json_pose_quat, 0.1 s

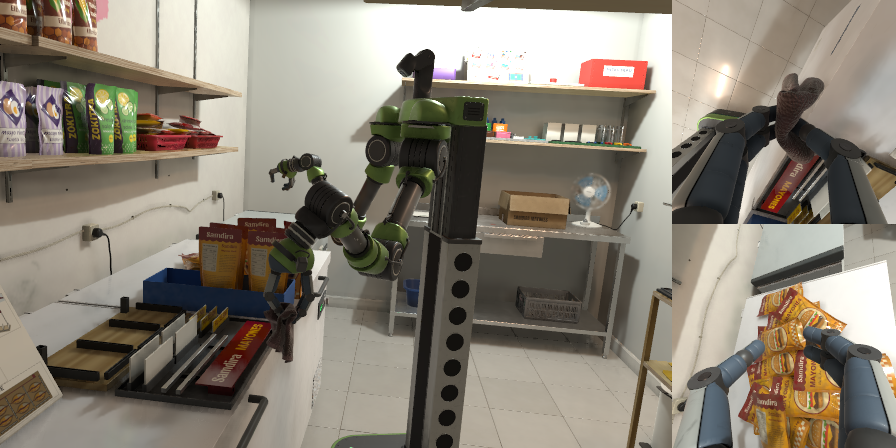R 451 -678 1238, 25 -74 -63, -90 6 -42, 42, tips 0 -30 146, 12 29 147, -12 29 147. L 494 715 1114, -1 9 -100, 100 9 0, 0, tips 0 12 145, 12 -6 146, -12 -5 147. Base. Camera 582 1728 1477, -16 -97 -17, -99 15 6
{"right": {"position": [0.451, -0.678, 1.238], "rotation": [0.142, 0.554, -0.712, 0.407], "gripper": 0.042, "thumb": [0.000, -0.030, 0.146], "index": [0.012, 0.029, 0.147], "middle": [-0.012, 0.029, 0.147]}, "left": {"position": [0.494, 0.715, 1.114], "rotation": [0.031, -0.674, -0.738, -0.030], "gripper": 0.000, "thumb": [0.000, 0.012, 0.145], "index": [0.012, -0.006, 0.146], "middle": [-0.012, -0.005, 0.147]}, "base": [0.000, 0.000, 0.000]}

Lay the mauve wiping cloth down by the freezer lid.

{"right": {"position": [0.451, -0.679, 1.238], "rotation": [0.141, 0.554, -0.713, 0.406], "middle": [-0.012, 0.029, 0.146]}, "left": {"position": [0.494, 0.714, 1.115], "rotation": [0.031, -0.674, -0.737, -0.031], "thumb": [0.000, -0.010, 0.134], "index": [0.012, 0.013, 0.137], "middle": [-0.012, 0.013, 0.138]}, "base": [0.030, 0.051, -0.077]}
